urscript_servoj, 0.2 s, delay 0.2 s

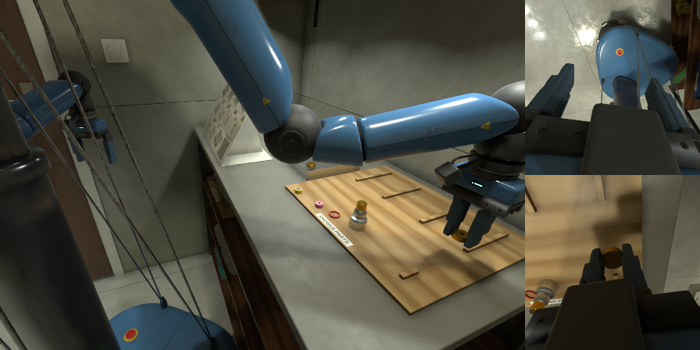R joints 80 25 82 0 -107 -34, 168 -709 77, 0 0 -100, -72 -69 0, 26. L joints 15 -30 135 0 -105 -1, 242 260 46, 0 0 -100, 25 -97 0, 94. Torso joints 743. Base. Camera -293 -485 377, 84 29 -46, 33 -94 1
servoj([1.3927, 0.4327, 1.4360, -0.0027, -1.8643, -0.5902]) # right
rq_move(185) # right
servoj([0.2648, -0.5183, 2.3489, -0.0027, -1.8330, -0.0158]) # left
rq_move(0) # left
set_torso([0.743])
set_base([0.000, 0.000, 0.0000])

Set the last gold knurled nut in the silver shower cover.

servoj([1.2299, 0.3034, 1.6702, 0.0003, -1.9708, -0.6317]) # right
rq_move(255) # right
set_base([0.000, 0.000, 0.0002])
